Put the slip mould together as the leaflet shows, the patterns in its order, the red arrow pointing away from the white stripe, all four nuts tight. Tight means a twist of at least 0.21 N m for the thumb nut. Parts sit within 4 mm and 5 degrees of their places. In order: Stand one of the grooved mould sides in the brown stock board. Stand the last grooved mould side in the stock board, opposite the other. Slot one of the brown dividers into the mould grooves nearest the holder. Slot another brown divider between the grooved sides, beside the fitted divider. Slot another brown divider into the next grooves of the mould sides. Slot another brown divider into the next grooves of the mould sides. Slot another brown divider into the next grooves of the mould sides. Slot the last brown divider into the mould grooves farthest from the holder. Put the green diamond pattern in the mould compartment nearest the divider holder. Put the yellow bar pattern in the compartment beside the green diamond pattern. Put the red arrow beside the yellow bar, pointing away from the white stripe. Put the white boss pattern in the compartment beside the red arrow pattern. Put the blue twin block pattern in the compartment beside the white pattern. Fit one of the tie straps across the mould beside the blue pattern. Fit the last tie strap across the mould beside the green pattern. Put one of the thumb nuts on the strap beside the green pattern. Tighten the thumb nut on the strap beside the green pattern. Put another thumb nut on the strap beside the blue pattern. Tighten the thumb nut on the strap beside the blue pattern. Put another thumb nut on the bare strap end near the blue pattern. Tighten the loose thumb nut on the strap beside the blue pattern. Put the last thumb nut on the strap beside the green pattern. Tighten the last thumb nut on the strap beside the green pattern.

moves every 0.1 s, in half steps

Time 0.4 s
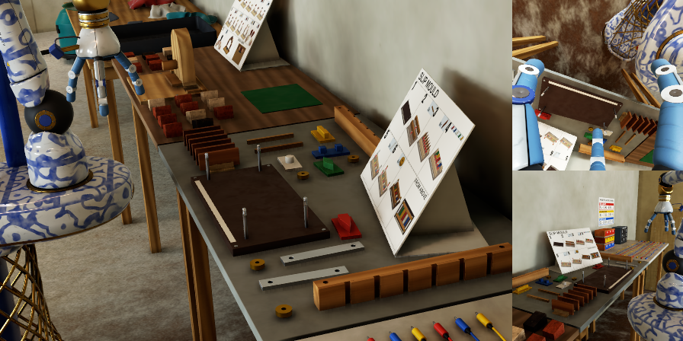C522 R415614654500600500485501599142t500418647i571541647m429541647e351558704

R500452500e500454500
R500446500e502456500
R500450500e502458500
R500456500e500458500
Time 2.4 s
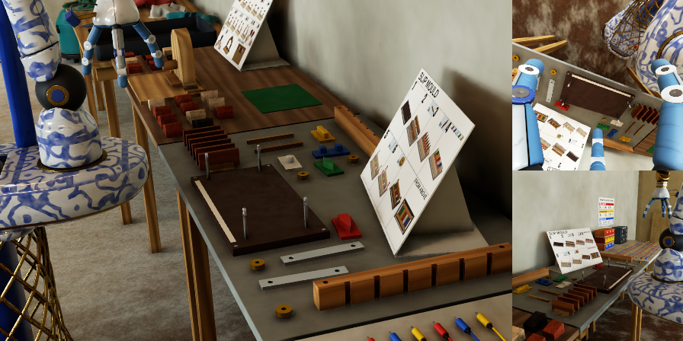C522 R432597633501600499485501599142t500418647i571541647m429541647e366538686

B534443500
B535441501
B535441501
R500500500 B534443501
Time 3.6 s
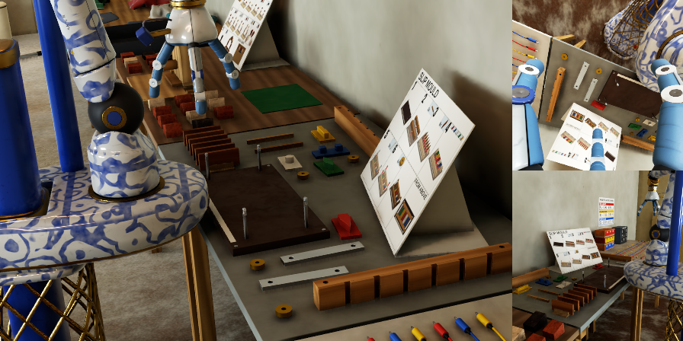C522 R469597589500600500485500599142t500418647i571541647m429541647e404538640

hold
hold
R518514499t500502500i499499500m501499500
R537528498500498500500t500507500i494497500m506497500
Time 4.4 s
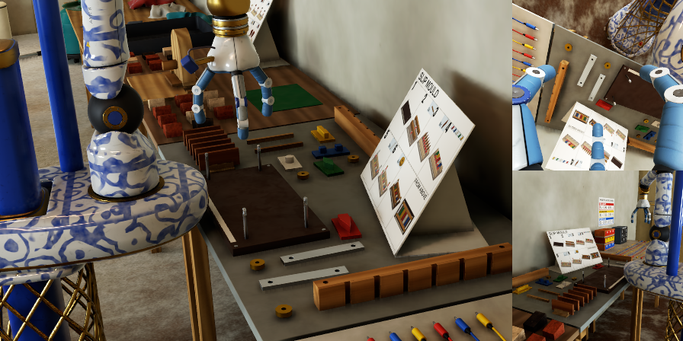C522 R487612588499600501482499598117t500433647i557533647m443533647e424537641

R599572492498496498500t500505500i491494500m509494500
R599572492t500506500i490494500m510494500
R599572492498496498500t500507500i490494500m510494500
R597572492498496498500t500508500i490494500m510494500
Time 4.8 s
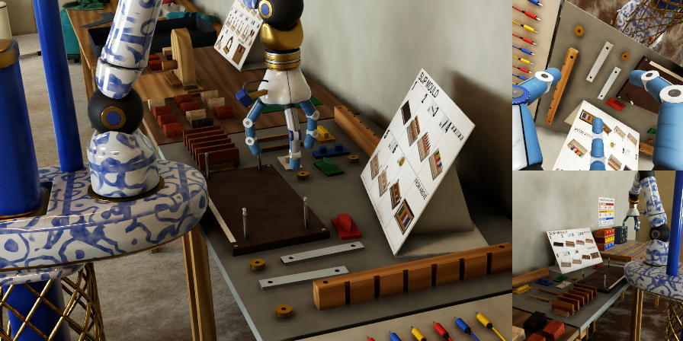C522 R508627587498600500479499598093t500441647i545526647m455526647e451542643

R599572492499496496500t500508500i496498500m504498500
R601572492499496496500t500508500i496498500m504498500
R599572492t500508500i497498500m503498500
R599572492498496498500t500499500i499499500m501499500
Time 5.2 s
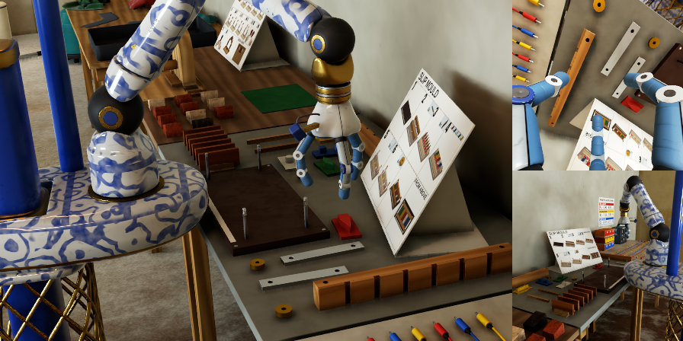C522 R529642585499600500477500597079t500451647i540523647m460523647e471553639

R601572492t500505499i489494498m511494498e583574479
R601574492500496498500t500502500i499500500m501500500e577582478
R601574492501496496500t500505500e569588473
R597572492499496496500
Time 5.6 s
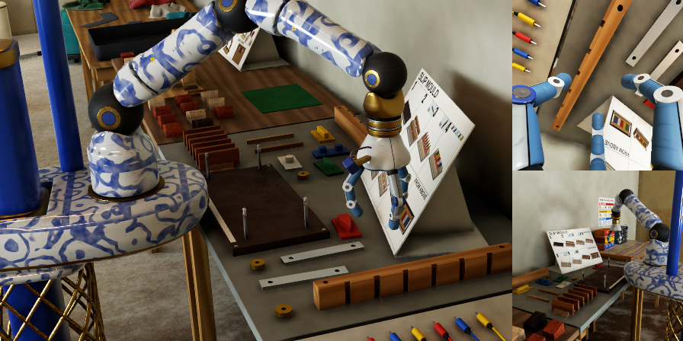C522 R547656584498600500474499597073t500453646i537522647m463522647e488571634

R590566493499496496500i502501500
R580558495
R556548495500498498500
R529536497
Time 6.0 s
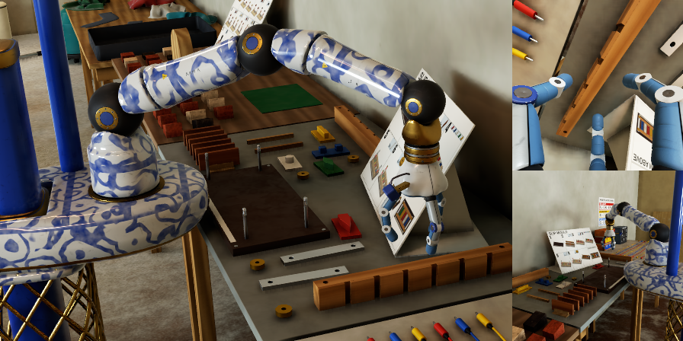C522 R563670583498600500472499596075t500455647i539523647m461523647e497590627

R510520500
hold
hold
hold
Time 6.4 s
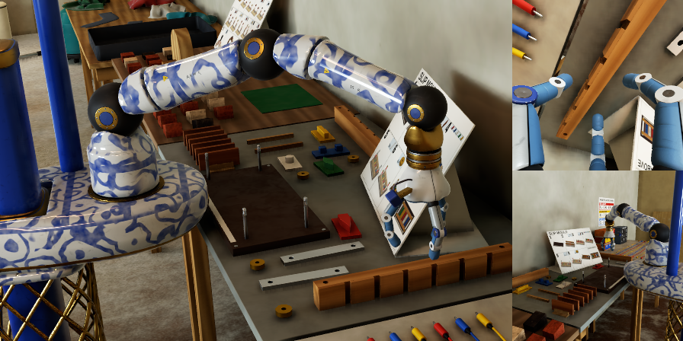C522 R564671583499600500472500596075t500455647i539523647m461523647e498592626

hold
hold
R493522503
R487546506500500498500
R487558506
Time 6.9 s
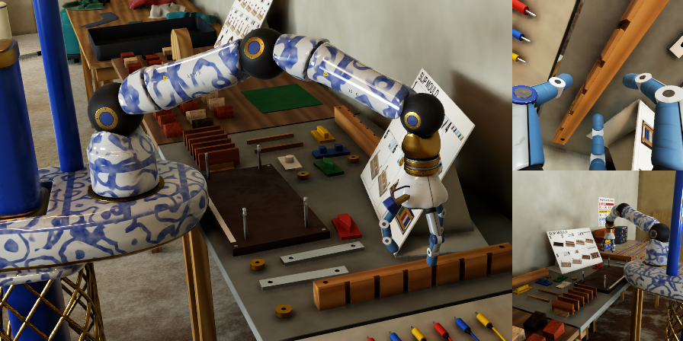C522 R563676583500600500472500596075t500455647i539523647m461523647e498592627

R491556503
R498544500498500500500
R501530496
R500514498
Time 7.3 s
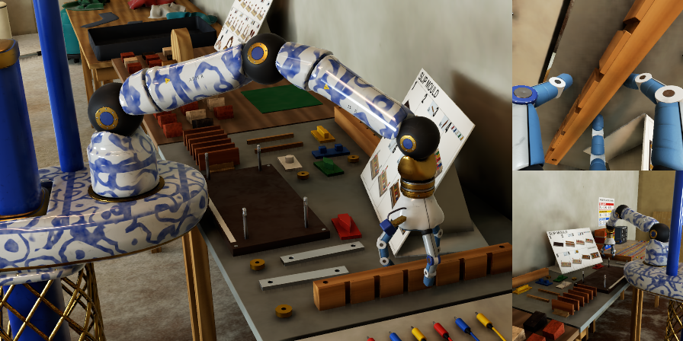C522 R562685583500600500472500596075t500455647i539523647m461523647e499595627

R500504498
hold
hold
Rt500514501
Rt500510503
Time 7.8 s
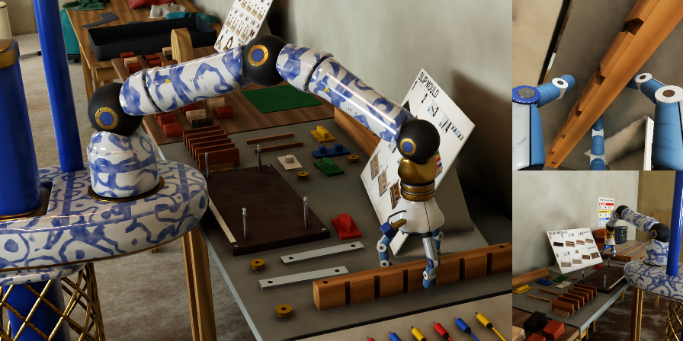C522 R562686583500600500472500596070t500462647i539523647m461523647e499595627

Rt500516500
Rt500518497
Rt500519496
Rt500518496
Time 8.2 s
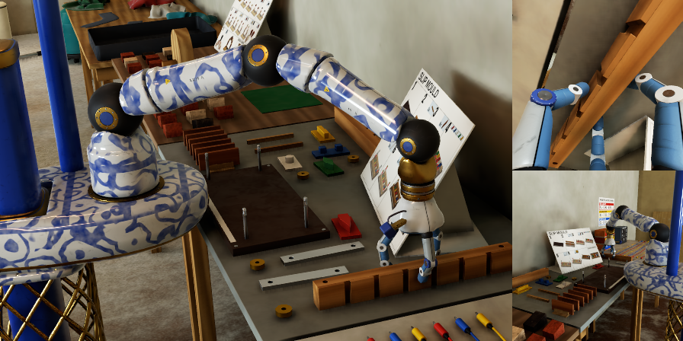C522 R562686583500600500472500596058t500480646i539523647m461523647e499595627

Rt500516496
Rt500515496
Rt500516495m500497500
Rt500516494i499496500
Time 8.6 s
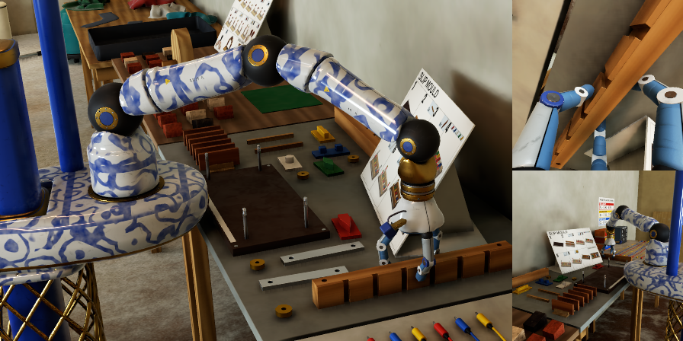C522 R562686583500600500472500596057t500487647i539528647m461528647e499595627

Ri499494500m501494500
Rt500513494
R500496500i499492500m501492500
R498480502
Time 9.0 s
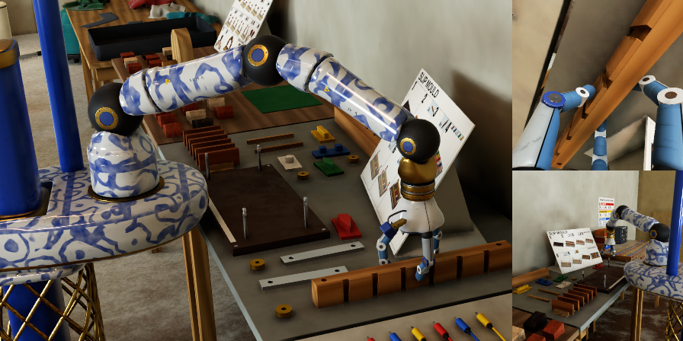C522 R562686583500600500472500596057t500488647i539529647m461529647e499595627

R492460501e494474511
R467442503e482442521
R439432504e469416527
R416428504e454400531
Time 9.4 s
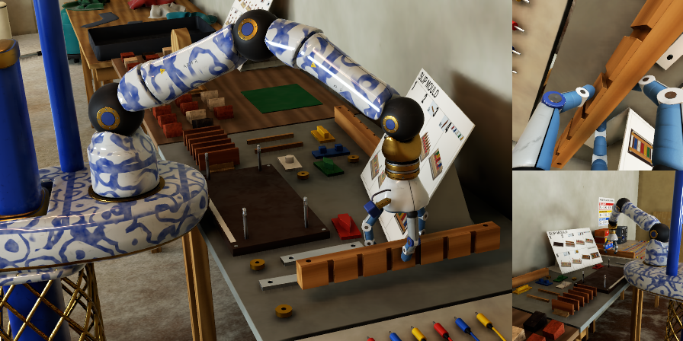C522 R553674583501600500472501596057t500488647i539529647m461529647e495584631

R406430505e446402530
R404432504500500500500e441408527
R403432508
R405436523
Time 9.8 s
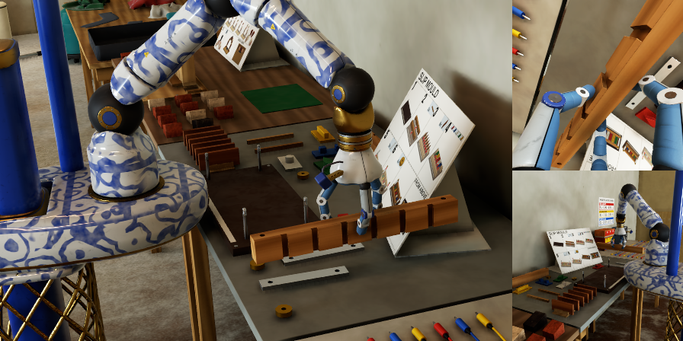C522 R533660585502600499472502596057t500488647i540529647m461529647e482564637

R413444538
R438464559
R462482571501500504500
R482494562
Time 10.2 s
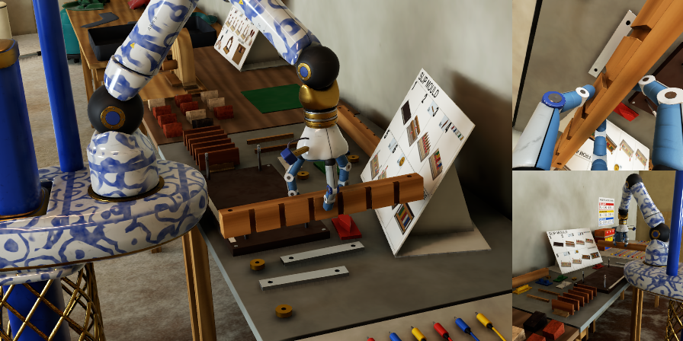C522 R522654598502600499472501596057t500488647i540529647m461529647e469551644

R493498543
R499500520
R499500508
hold
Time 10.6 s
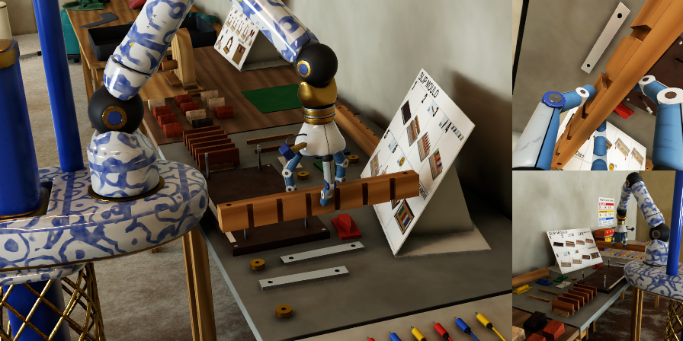C522 R521655602501600499472501596057t500488647i540529647m461529647e467550646

R500496500502500500500
hold
hold
R498498500
B500504500
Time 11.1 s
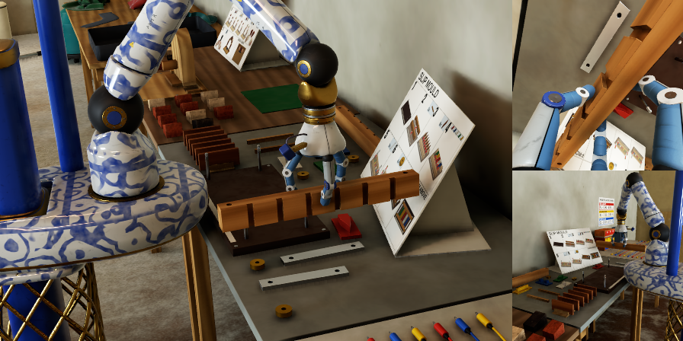C522 R521654602501600500472500596057t500488647i540529647m461529647e467550646

B499511500
B497519500
B496526500
B495533500
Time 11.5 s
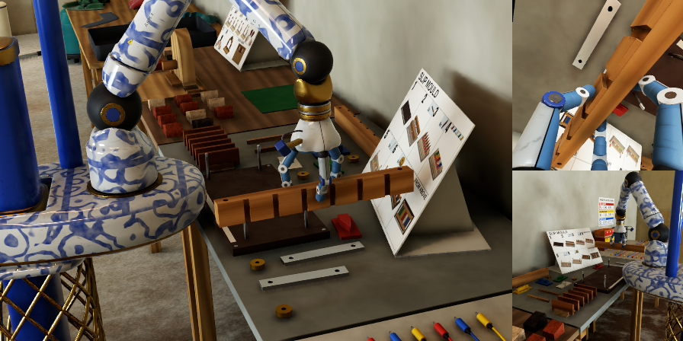C522 R519655608501600500472500596057t500488647i540529647m461529647e465550653

B494539500
B493544500
B493548500
B493551500
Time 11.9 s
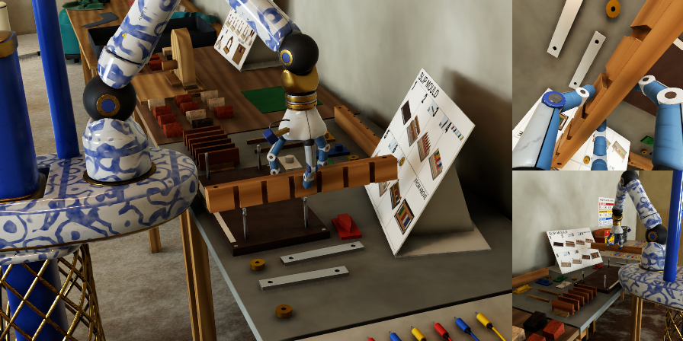C522 R514655626501600500472500596057t500488647i540529647m461529647e460550671

B492552500
B492551500
B492549500
B493546500
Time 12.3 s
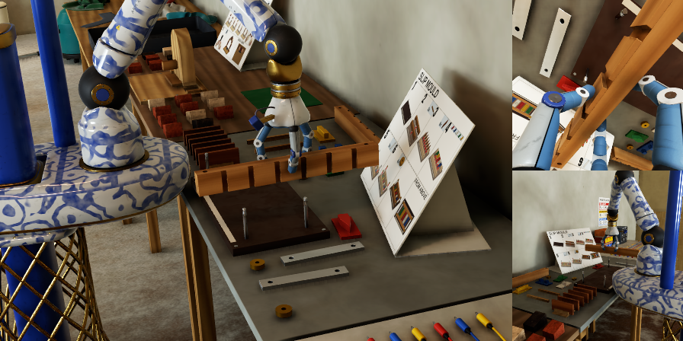C522 R507654647501600500472500596057t500488647i540529647m461529647e453550691

B494543500
B495537500
B495530500
B496523500
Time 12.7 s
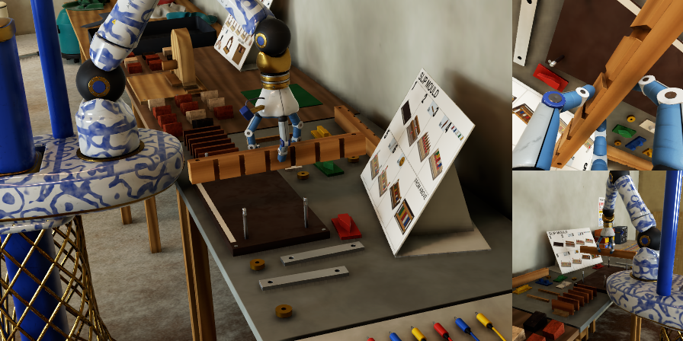C522 R503654662501600500472500596057t500488647i540529647m461529647e448550706

B498516500
B499508500
hold
hold
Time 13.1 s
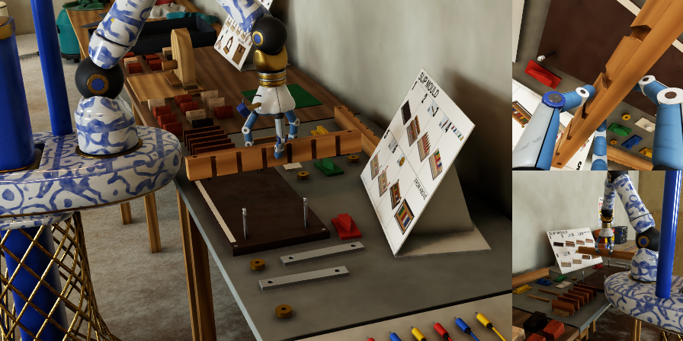C522 R501655666501600500472500596057t500488647i540529647m461529647e447550711

hold
hold
R499498506500518500500
R498500514500538500500
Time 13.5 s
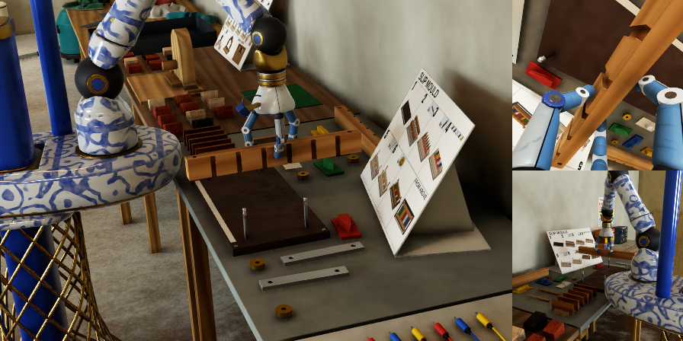C522 R501655666501600500477500597057t500488647i540529647m461529647e447550711

R498504524500560500500
R499504528500576500500
R498506534500588502500e508508540
R498506536500594502500e511510544
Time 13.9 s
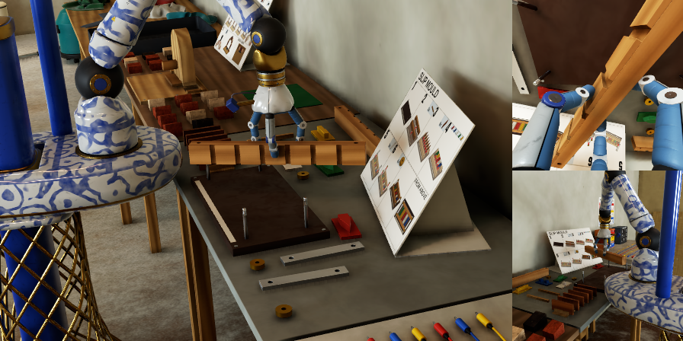C522 R501656672500600500528500596057t500488647i540529647m461529647e448550717

R500506538500596500500e509510546
R498506534500594500500
R499506532500586500500
R499506528500576500500
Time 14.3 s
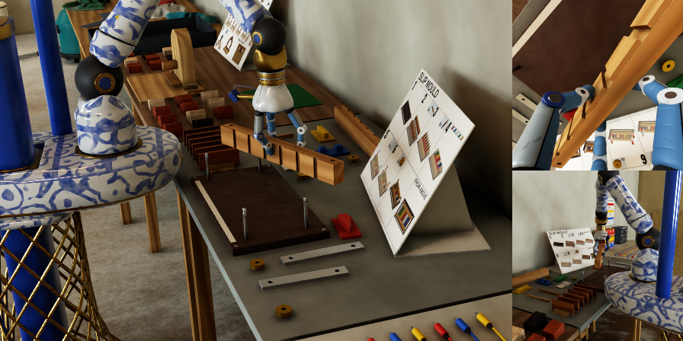C522 R501658679500600499582501557057t500488647i540529647m461529647e449553726

R498502522500558500500
R500500514500538500500
R499500506502520500500
R500498502
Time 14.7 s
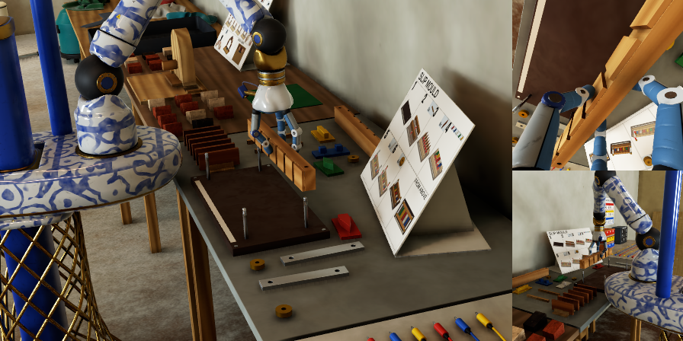C522 R501659683499600500596501529057t500488647i540529647m461529647e449554730

R500496500500500500500
Re501504508
hold
hold
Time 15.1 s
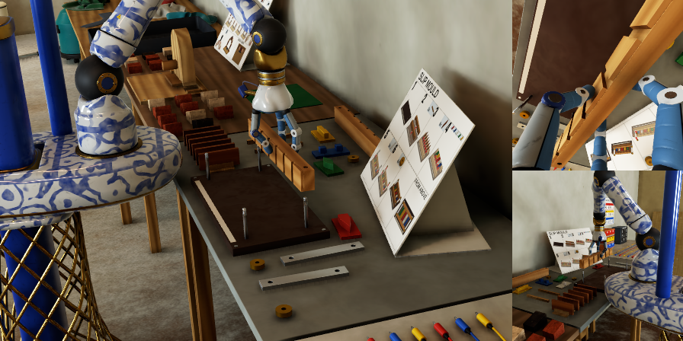C522 R501659683499600500596501529057t500488647i540529647m461529647e450554731

R496510501503500496500
R493522503503502492500
R493524503
R496520501501500496500
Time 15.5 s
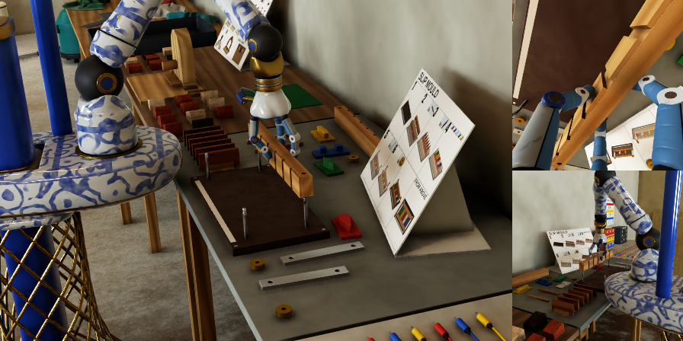C522 R500662683502600501596497528057t500488647i540529647m461529647e450554730

R498518502
R498516500
R498512500
hold
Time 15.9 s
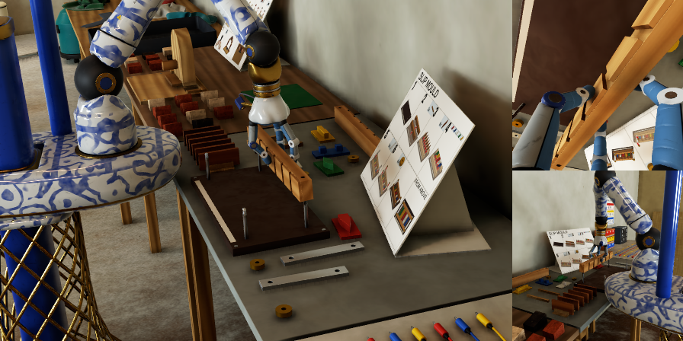C522 R500665683504600501596496528057t500488647i540529647m461529647e451554729

hold
hold
R500488500
R500472500
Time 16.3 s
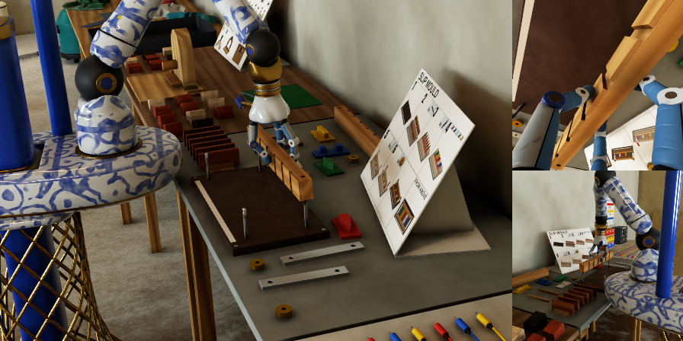C522 R500664683504600501596496528058t500488647i540529647m461529647e450554729

R500462500
R500464500
R500478500
R500490500
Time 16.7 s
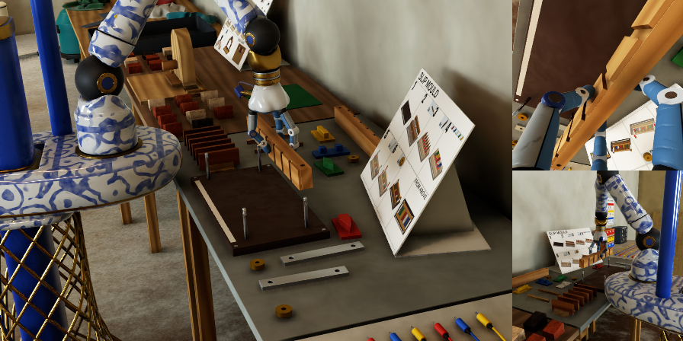C522 R500658683504600501596496528058t500488647i540529647m461529647e447552729

R500496500
hold
R500500500
R500512500500500502500
R500524500499500504500
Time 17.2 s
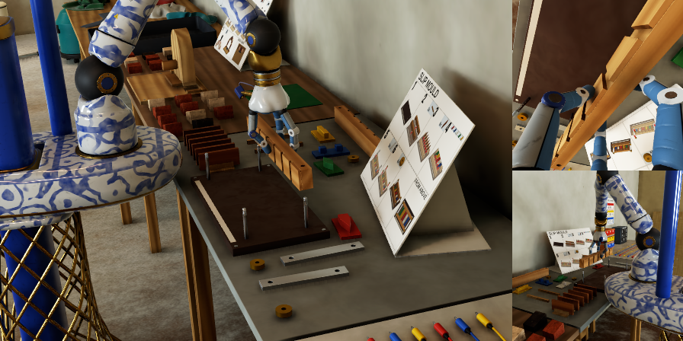C522 R500659683503600501596497528058t500488647i540529647m461529647e448552729

R500528498
R500526500
R500520500e515514507
R500516500e513512506
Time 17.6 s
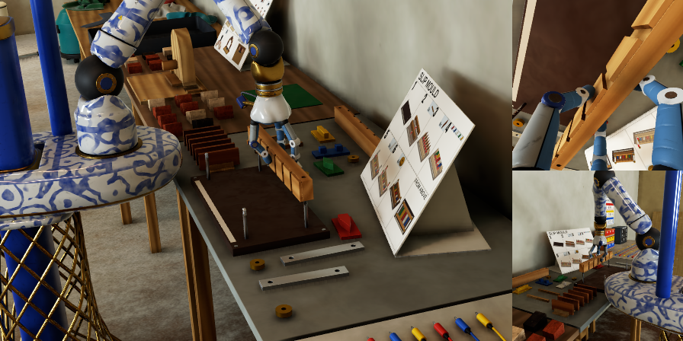C522 R500665683501600501596498528058t500488647i540529647m461529647e452555730

R500512500e508508501
R500510500500500502500e506504499
R500506500
hold
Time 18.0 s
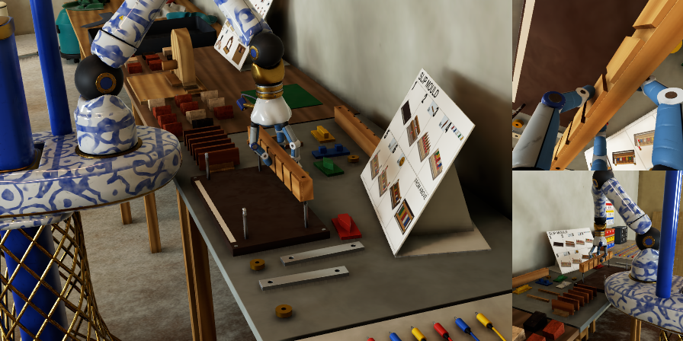C522 R500666683501600501596499528058t500488647i540529647m461529647e452556730

R500502500
R500486500
R500470500
R498460500
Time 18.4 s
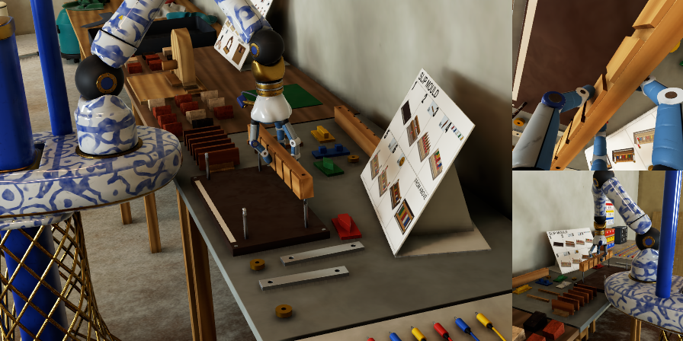C522 R500664683501600501596499528058t500488647i540529647m461529647e451555730

R498462500
R500478500
R500490500
hold
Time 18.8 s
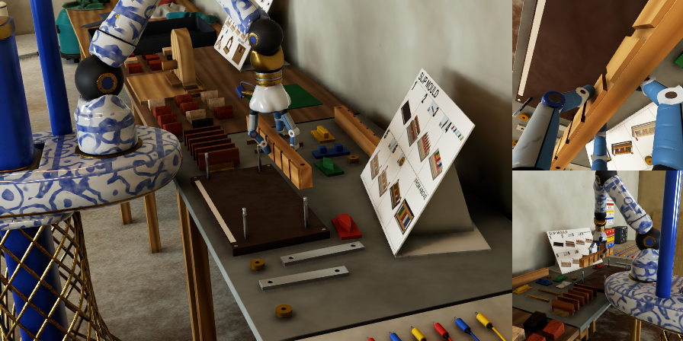C522 R500659683501600501596499528058t500488647i540529647m461529647e448553730

hold
R502514498
R502528498
R500530498
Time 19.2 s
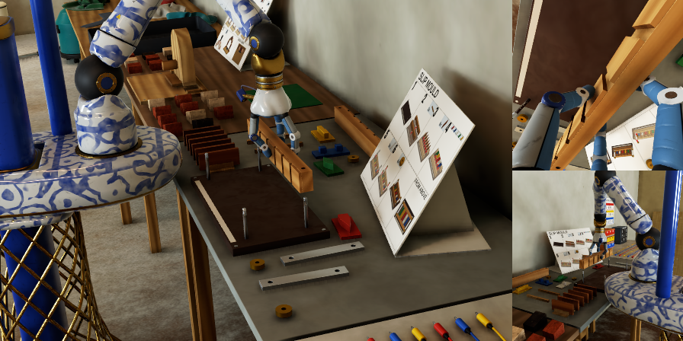C522 R500662683501600501596499528058t500488647i540529647m461529647e450554730

R498524498500500500500
R498522498
R500520500
R500510500
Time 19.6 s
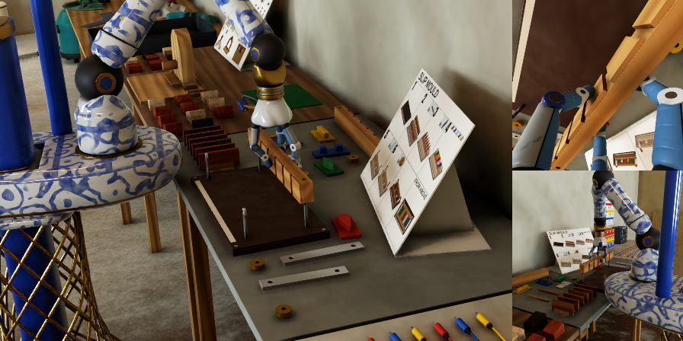C522 R500667683500600501596500528058t500488647i540529647m461529647e453556729

hold
hold
hold
R500510502e509510508
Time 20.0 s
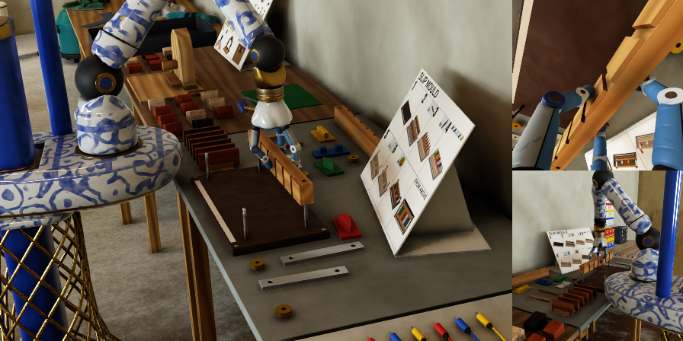C522 R500668683500600500596499528058t500488647i540529647m461529647e453556729

R500520502e515516507
R500516500e510510502
Re502502498
hold
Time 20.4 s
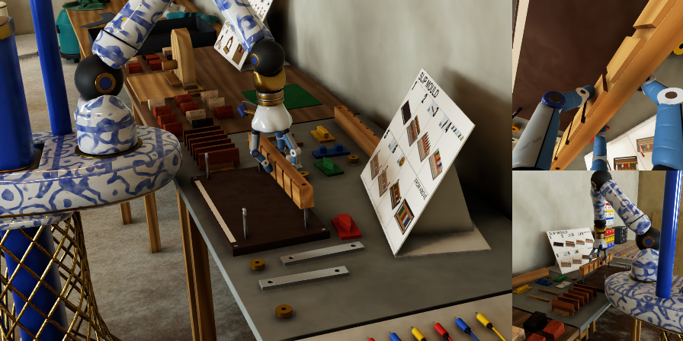C522 R500670683501600501596499528058t500488647i540529647m461529647e455558730

hold
R505500497
R509498495
R509498495
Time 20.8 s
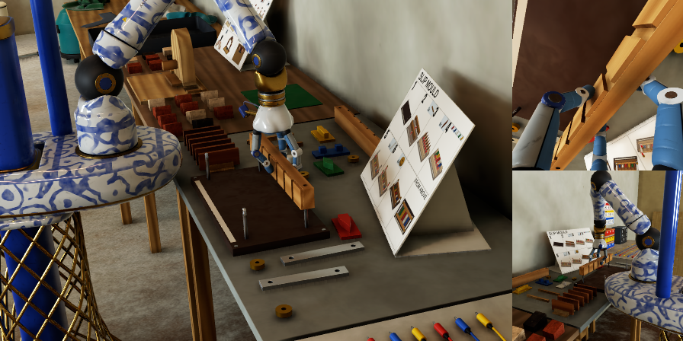C522 R501670683500600501596500528058t500488647i540528647m461528647e456559730

R504498499
R495498503
R487498508
R487498506
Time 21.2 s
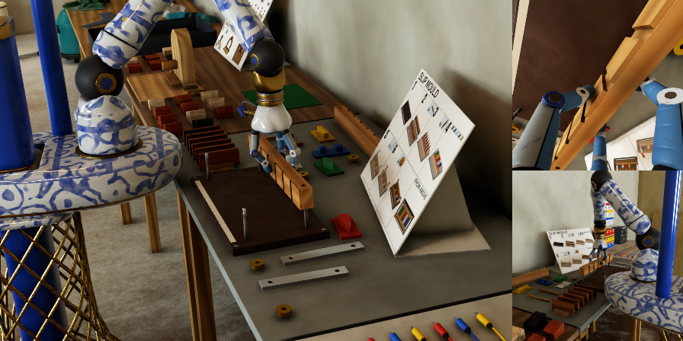C522 R499670683501600500596499528058t500489647i539530647m459530647e455558730

hold
R497498495
R500498490
R500498490
